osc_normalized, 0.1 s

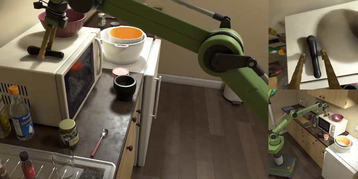R 922 565 1203, 27 27 -93, 71 -70 0, 56. Camera 0 809 1648, 66 -50 -56, -58 -82 5

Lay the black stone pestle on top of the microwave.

[-0.010, -0.016, 0.015, 0.003, -0.010, 0.000, -0.17]
